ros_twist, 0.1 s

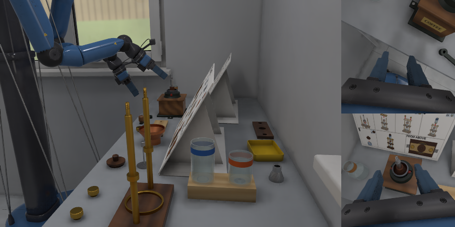R 505 159 195, 69 29 -66, 38 -92 0, 68. L 349 220 95, 48 16 -86, 31 -95 0, 41. Base. Camera 765 -1145 397, -16 94 -28, 99 16 -3

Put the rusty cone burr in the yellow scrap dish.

right_twist: {linear: {x: 0.035, y: 0.012, z: -0.062}, angular: {x: -0.01, y: -0.04, z: 0.04}}
right_gripper: {position: 0.068}
left_twist: {linear: {x: 0.000, y: 0.000, z: 0.000}, angular: {x: 0.00, y: 0.00, z: 0.00}}
left_gripper: {position: 0.041}
cmd_vel: {linear: {x: 0.000, y: 0.000}, angular: {z: 0.00}}
